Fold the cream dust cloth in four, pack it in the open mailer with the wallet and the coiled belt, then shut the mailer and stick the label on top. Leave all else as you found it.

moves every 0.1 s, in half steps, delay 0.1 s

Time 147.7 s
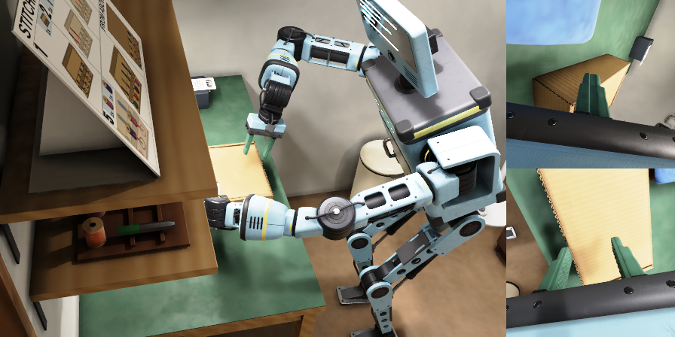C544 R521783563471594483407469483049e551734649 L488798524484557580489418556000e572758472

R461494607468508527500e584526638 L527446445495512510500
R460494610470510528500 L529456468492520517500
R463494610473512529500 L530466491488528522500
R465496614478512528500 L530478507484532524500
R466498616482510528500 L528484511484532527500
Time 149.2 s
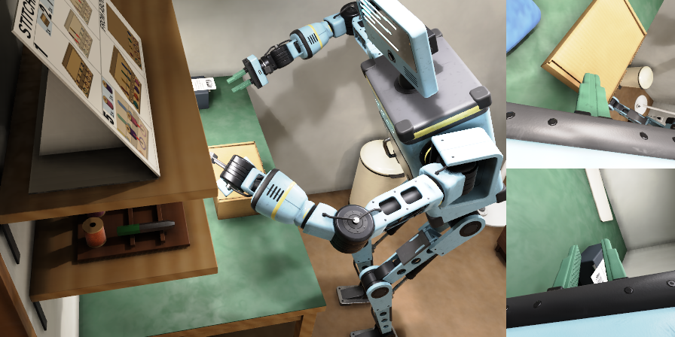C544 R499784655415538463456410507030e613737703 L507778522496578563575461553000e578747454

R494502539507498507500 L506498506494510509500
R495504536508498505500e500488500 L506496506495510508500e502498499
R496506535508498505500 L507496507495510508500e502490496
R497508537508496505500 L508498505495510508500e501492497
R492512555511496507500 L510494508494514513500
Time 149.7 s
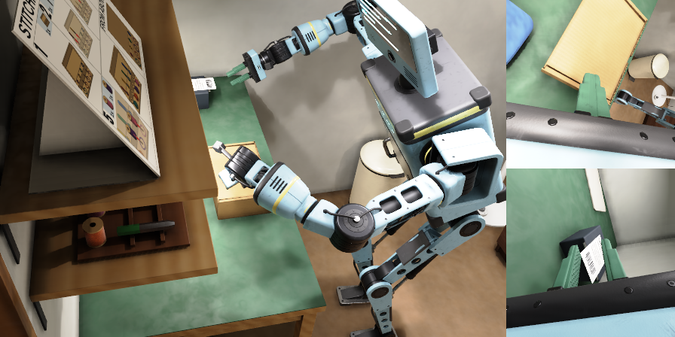C544 R498786667414536464462407499030e614735703 L509777524495581559584471546000e578746454

R488524576518494510500 L516490514489524521500
R481538564515494509500 L521488518485528526500
R473548529508496505500 L521488518485530526500
R468542499 L517492515487526520500
R470524490 L512496511491520515500
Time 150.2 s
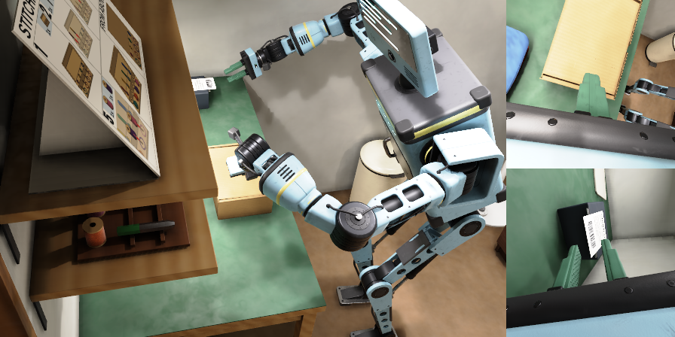C544 R494794681413534463469406487030e610739702 L513774528492585552595492529000e578743453

R481510493 L507496507495512510500
R492502498
hold
hold
hold
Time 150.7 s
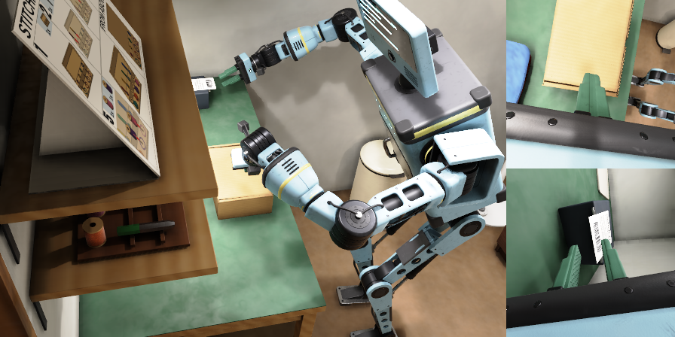C544 R489797680413534464469406487030e606743700 L515773530490587549598501519000e578743454

R492498498
R482498497502500499500
R473500495
R471500495499500498500
R475502494
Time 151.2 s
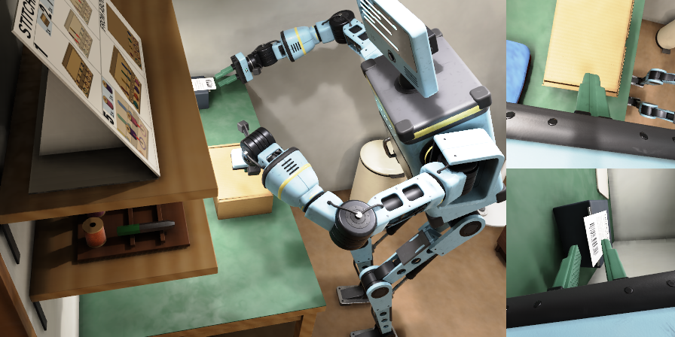C544 R485797679413534464468406486030e603745700 L515773529490587549598500519000e578743454

R481500496
hold
hold
hold
R494500499
R491502496
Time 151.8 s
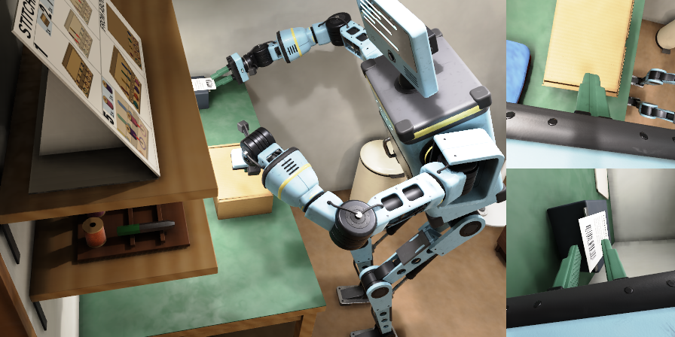C544 R482797678413535464468406487030e600746698 L515773530490587549598500519000e578743454

R491502496501498502500
R492502498
R494502499500500500500
hold
hold
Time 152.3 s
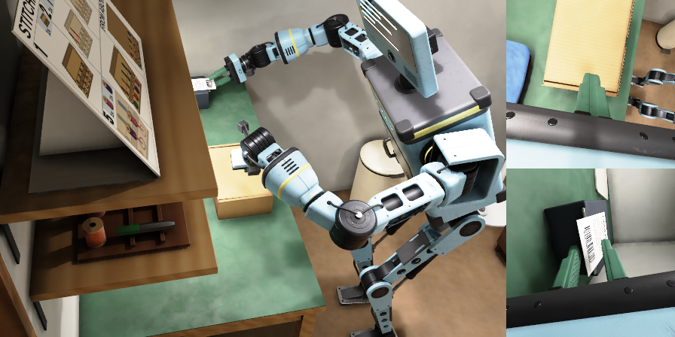C544 R479797678413534463469406486030e598748697 L515773530490587549598500519000e578743454

R500500500500500500470
hold
hold
hold
hold
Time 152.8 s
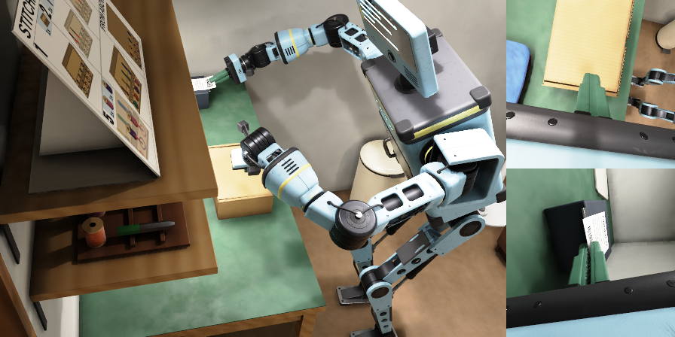C544 R479796678413534463469406487002e598748697 L515773530490587549598500519000e578743454

hold
hold
hold
R510504501 L500500500
R518496503
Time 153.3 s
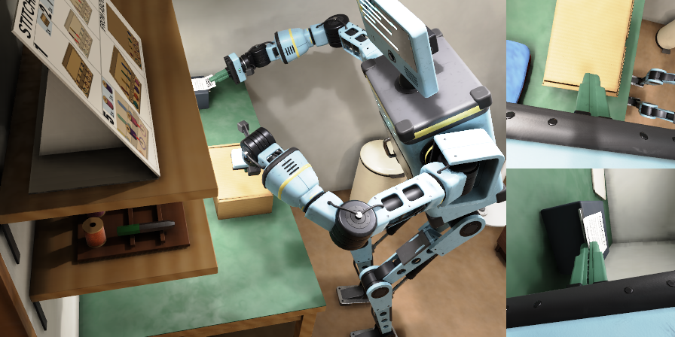C544 R479796678413533463470406487000e598748697 L515774529490587549598500519000e578743454

R527476505
R528454506
R524436501
R521426492501496497500
R522432460501482497500
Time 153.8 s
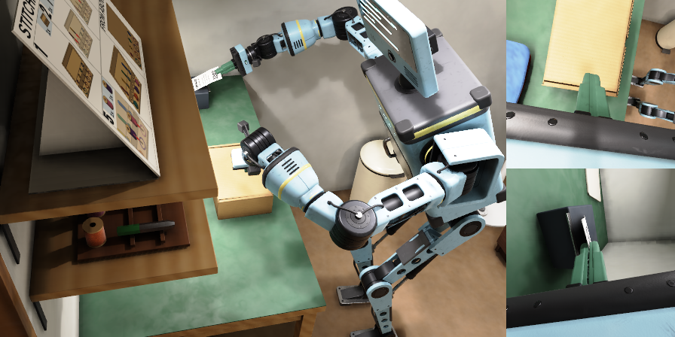C544 R485785678413534463469406486000e605741700 L515773529490587549598500519000e578743454

R523448424502468499500
R523470394502458499500
R521486379502454499500
R522496373503450498500
R523498375503450498500
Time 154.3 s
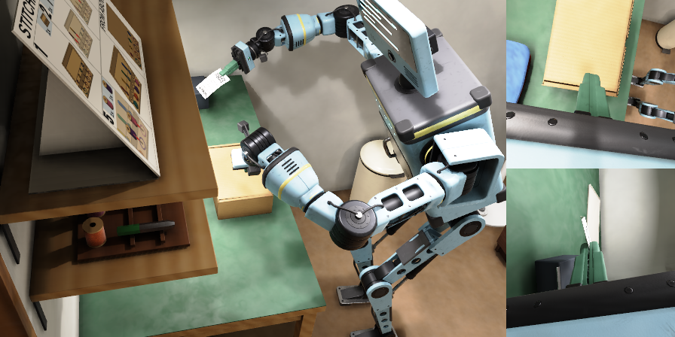C544 R491775653431536438474407475000e605739700 L515773529490587549598500519000e578743454

R523496375502450499500
R523496375502450499500
R522496377502452499500
R525498378502452499500 L499504503
R525496378502450499500e425514448 L496520519500498500500
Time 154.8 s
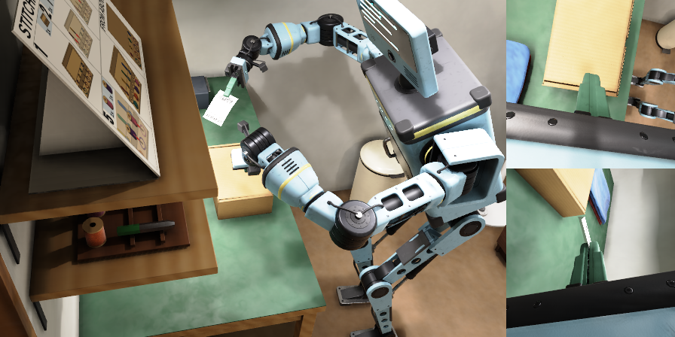C544 R497774619466538414488408464000e590745694 L515773529490587549598500519000e578743454

R525496381502450499500e419510438 L491536539499496498500
R523496382502452499500 L487536551
R526498383503452498500 L486528556
R526496383503450498500 L487520558e480502543
R524502388502452499500 L489520554e482502542
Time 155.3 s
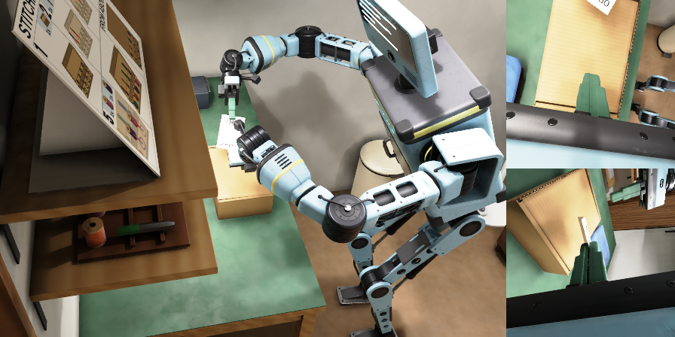C544 R503773587508541409505409459000e568749676 L512781541490587548598500521000e574745461

R521516402502460499500 L491524539e489508531
R517534426502468499500 L494534525e494516520
R508550460500482500500 L497534514e499518510
R503562489 L499536506e502518503
R499558506 L499530503
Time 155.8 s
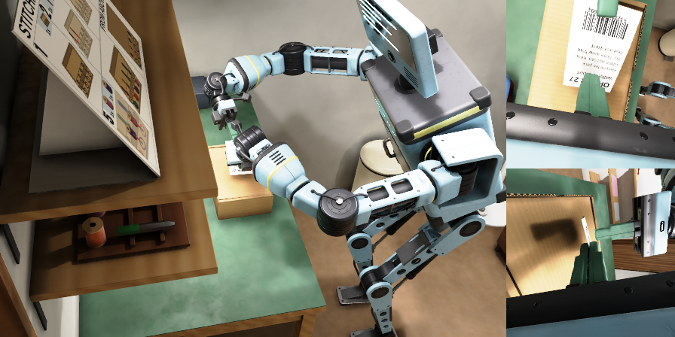C544 R507781567534542416516409461000e554753653 L511789549490587548598500521000e571748469

R499548510 L499522503
R498536508 L500512500
R497524507
R499514503
hold
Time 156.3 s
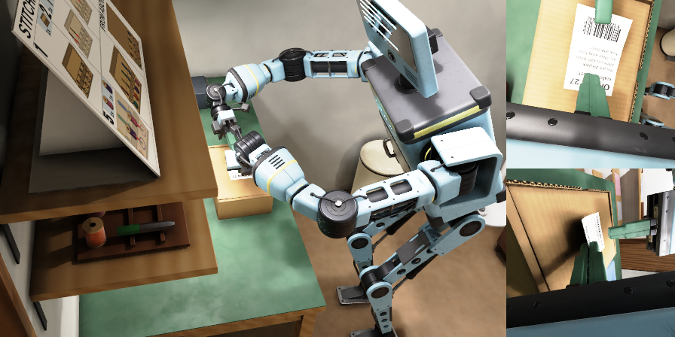C544 R506792569534542416516409461000e555758652 L511793549490587548598500521000e572751469

hold
hold
L501506502
L499518503
L499524506
L497518507
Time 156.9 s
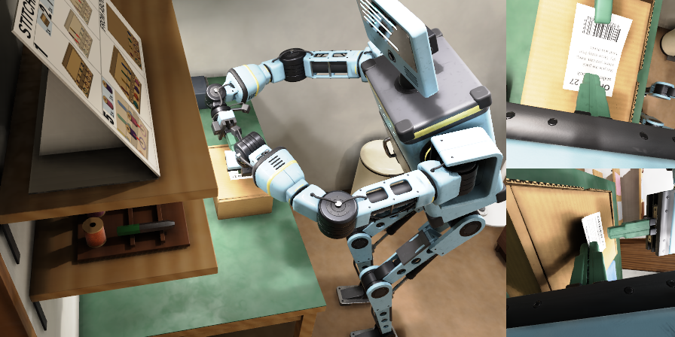C544 R506792569534542416516409461000e555758652 L511795550490587548598500521000e572752470

L499512506
L499510506
L499510506
L499512506502500499500
hold
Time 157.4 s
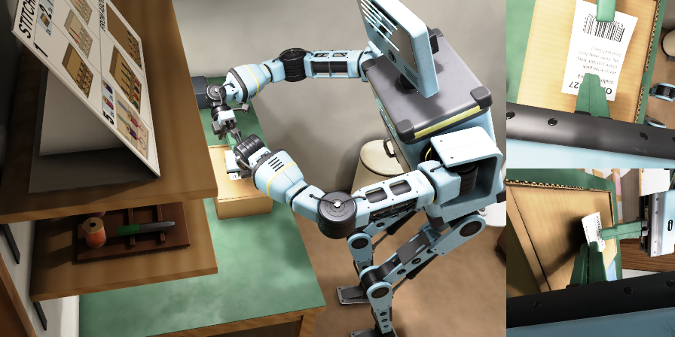C544 R506792569534542416516409461000e555758652 L510797551489587548598500521000e571753471

hold
hold
hold
R500500500500498500514 L500510504
R500500500500498500510
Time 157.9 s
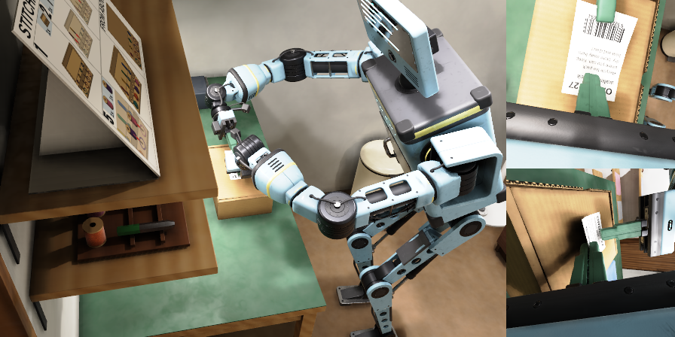C544 R506792569534542416515409461000e555758652 L510797551490587549598500521000e572753471

hold
hold
R498500504
R496502512
R494502520
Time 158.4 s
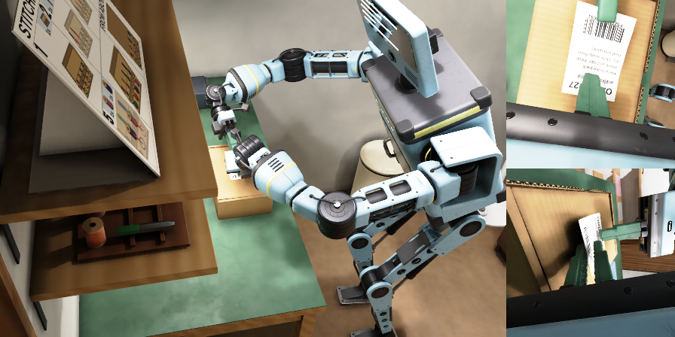C544 R507792569535542416516409461010e555758651 L510797551489586549598500521000e572753471

R492502529
R494500528
R492498529
R488486541
R484470562
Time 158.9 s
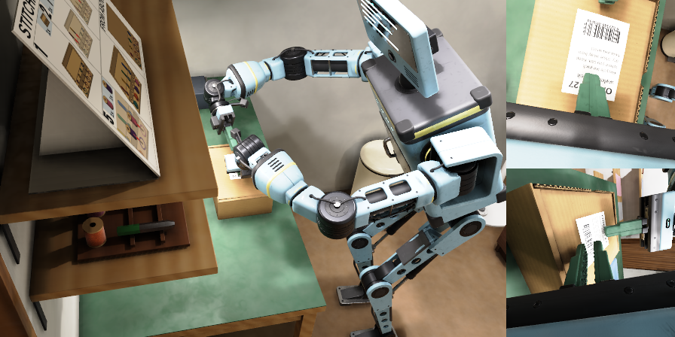C544 R505791577535542416516409461010e556758653 L510797551489586549598500521000e572753471

R483462567
R487466555
R492476533
R497490514
hold
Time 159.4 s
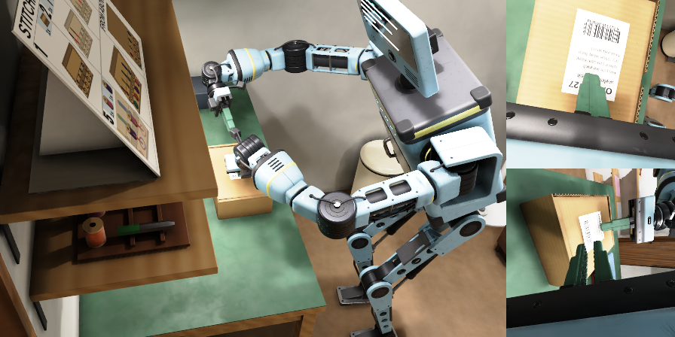C544 R502783590534542416516409461010e557753658 L510797551489586549598500521000e572753471

R498502501
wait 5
R497502499
hold
hold
hold
L499488503
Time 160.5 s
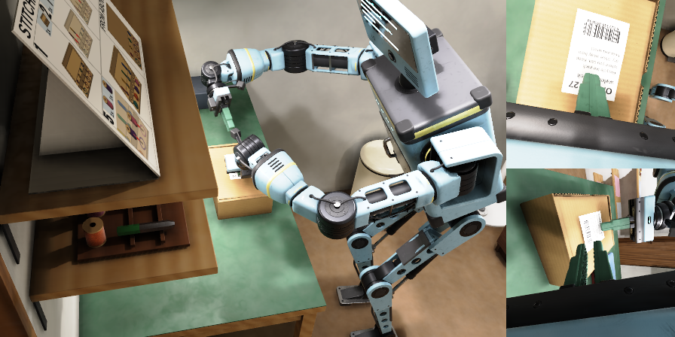C544 R502784590535542416516409461010e557753658 L510797551489586549598500521000e572753471

L500476507
L492474529
L489486547
L491506539498500501500
L496526517
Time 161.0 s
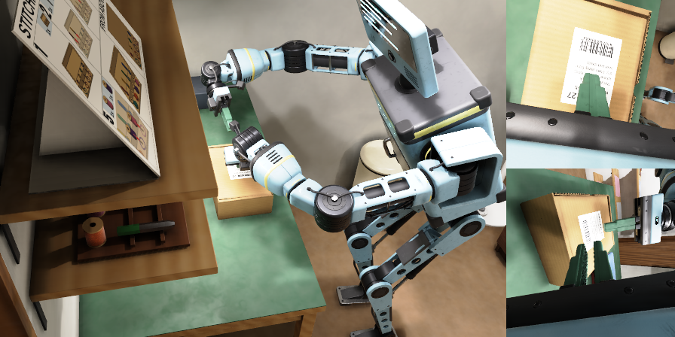C544 R502784590534542416516409461010e557753658 L509793557490587549598499521000e570751476

L499530503
L500518500
L500508500
hold
hold
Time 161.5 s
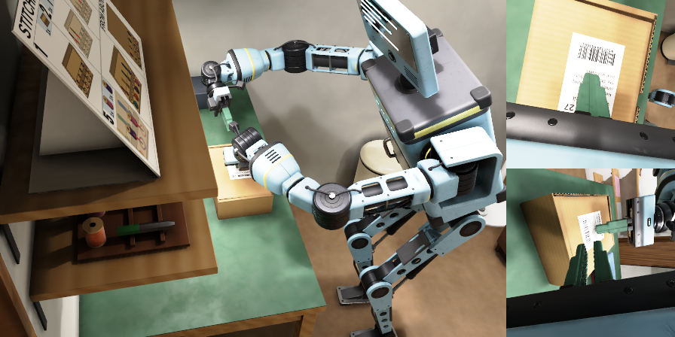C544 R502783590534542416516409461010e557753658 L509797559489587549598500521000e569753478

L500504500
L500490500
L500474507
L492472533
L488486552e486482553
L490508544e492494543
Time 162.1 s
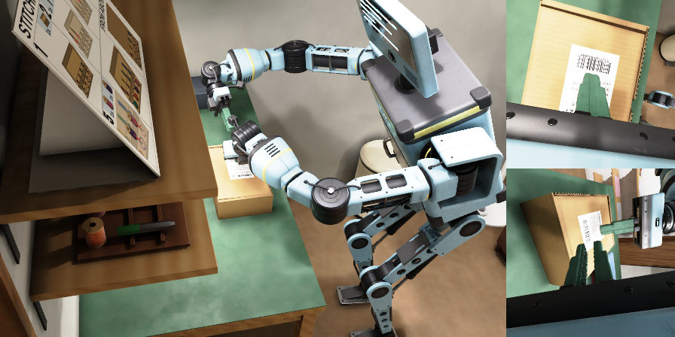C544 R502784590535542416516409461010e557753658 L508793563490587549598500521000e568751481

L496526519e498508520
L499530503
L500518500
L500510500
hold
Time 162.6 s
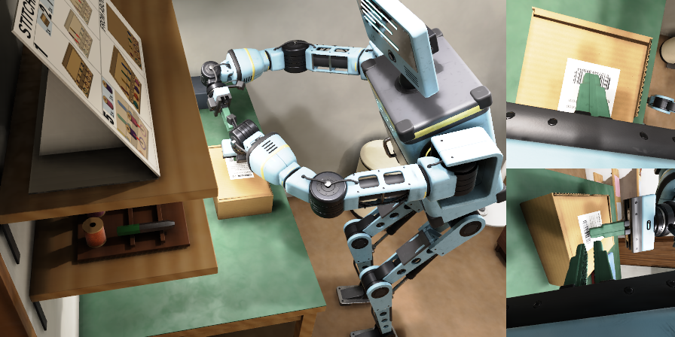C544 R502783590535542416516409461010e557753658 L507797567489587549598500521000e568752487

hold
hold
R521484518500500500540 L500488500500500500540
R544464536500500500540 L501468497499500498540
R564446554501500502540 L505448482500500500540
R579436562500500500527 L513446457500500500540
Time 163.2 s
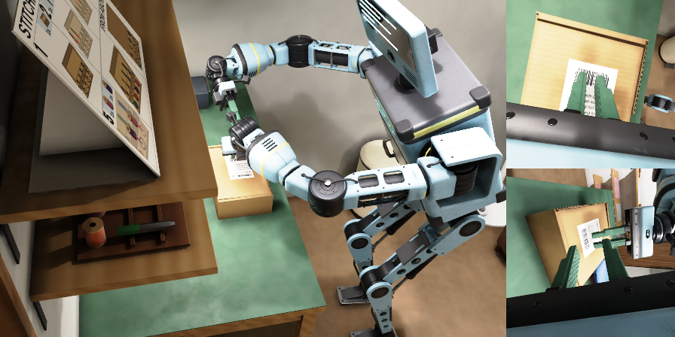C544 R508779595534542416516409461040e560752665 L507793567490587548598500521020e567750487

R583432564500500500500 L518466420500500500540
R581436562 L525486392500500500538e526498399
R567446550 L526498380e536502395
R549460537 L528496379e543502400
R527476521 L528496379e549502405
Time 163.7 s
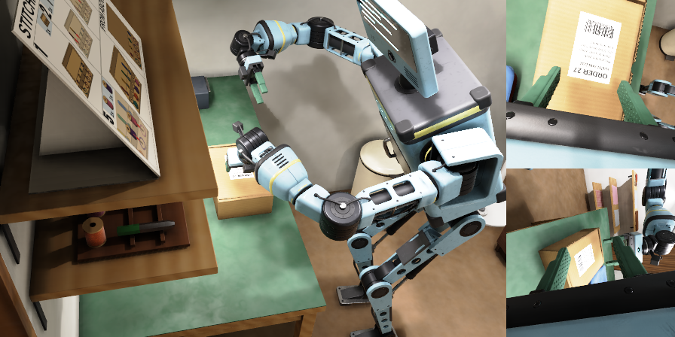C544 R528763610534543416516410460060e579745687 L512786542489587548598501522080e572748465

L527502384e553504415
L523520394e553512429
L520544412e547522447
L512570448e531532471
L502580485e516538495
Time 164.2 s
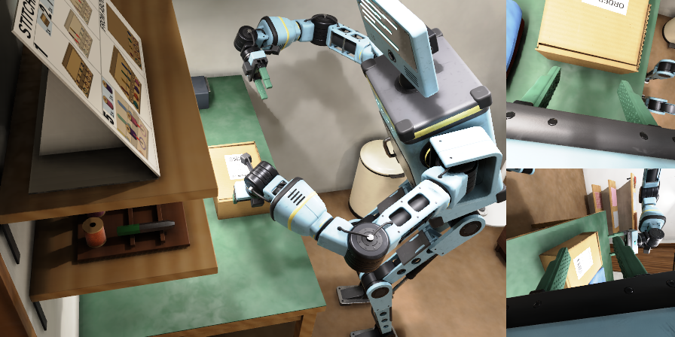C544 R530761611534542416516409461060e582743689 L518792514489587549598500521080e586751444

L495572515e499532513
L491548534e487520525
L489528550e478512533
L485512563
L484502572
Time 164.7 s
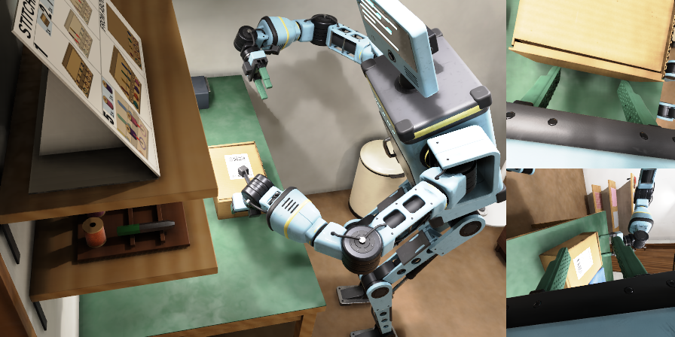C544 R530761611534542416516409461060e582743689 L517806522490587548598500521080e585758448

L483500582
L481500583
L481500583
L483500582e468494562
L483500582e470492566
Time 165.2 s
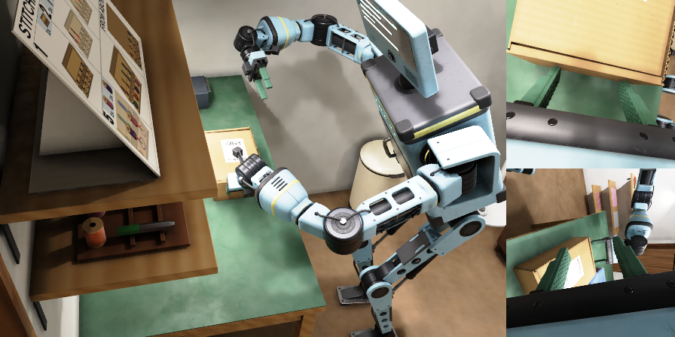C544 R530761611534542416516409461060e582743689 L512807543490587548598500521080e576759463

R501500502 L481498583e475494570
L481498578e479496572
L484496569e484494564
L490490551e489492547
L504470510e496486500
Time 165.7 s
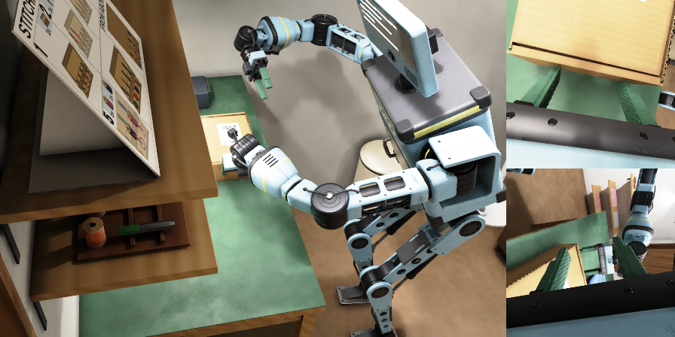C544 R530761612534542416516409461060e582743689 L508806563490587548598500521080e570757482

L518446472e503478456
L536420459e507466436
L551402468e508456438
L560396475e509452443
L567402475
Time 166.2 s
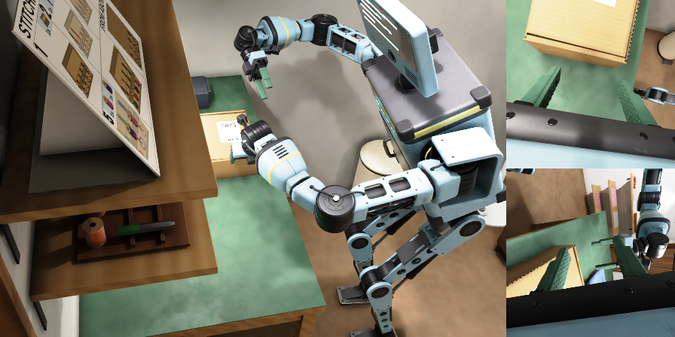C544 R531761612534542416516409461060e582743689 L516787557489587548598501522080e570750473

L580414469
L589430465
L581452468
L565470476
L536486487
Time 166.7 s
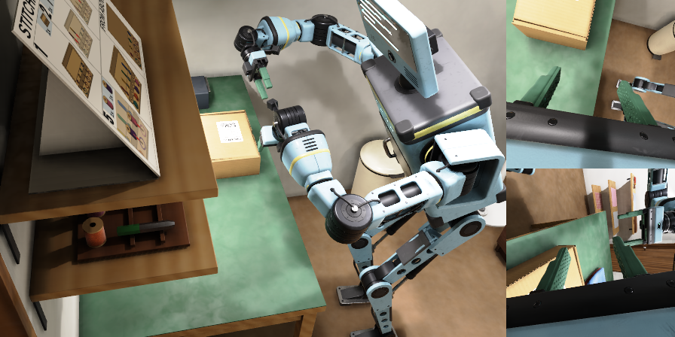C544 R531761612534542416516409461060e582743689 L536768549488587549598501522080e575741457

L513496494
hold
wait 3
R500498500
hold
hold
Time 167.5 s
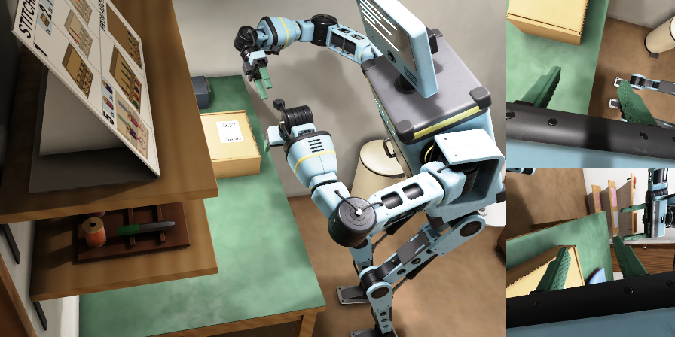C544 R531761612534542416516409461060e582743689 L539767548489587549598500522080e577741454

hold
hold
hold
hold
hold
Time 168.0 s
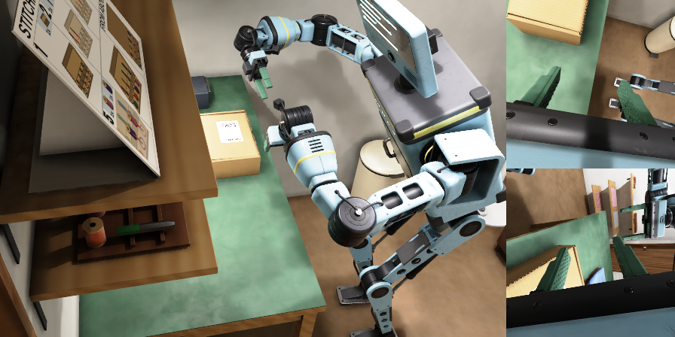C544 R531761612534542416516409461060e582743689 L539767548489587549598500522080e577741454

hold
hold
hold
hold
hold
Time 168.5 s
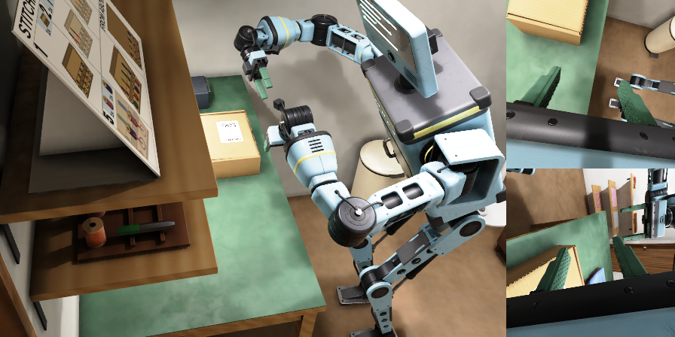C544 R531761612534542416516409461060e582743689 L539767548489587549598500522080e577741454

done
